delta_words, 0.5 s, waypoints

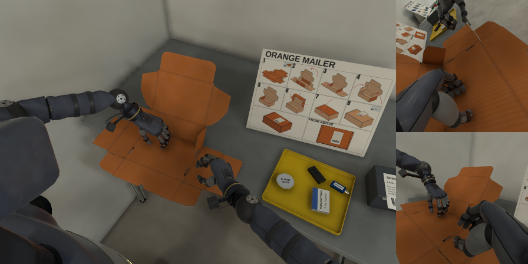R -47 742 434, -64 68 36, 2 -45 89, 23, tips 15 31 123, 21 67 125, 4 70 125, -12 68 122, -28 71 109. L -219 798 599, 0 100 -1, -95 0 30, 40, tips 15 -19 124, 21 -75 126, 4 -74 125, -13 -75 122, -28 -76 109. Base. Camera 1675, -6 78 63, 100 7 0

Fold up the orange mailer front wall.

R left 49 down 9 near 46 tipaway 14 ccw 2 tipright 14 open 4t500495501i500500500m500498500r500501500l500500500 L left 3 down 16 near 3 tipleft 1t498498501i500502500m501493502r500500500l500501500 B500500500
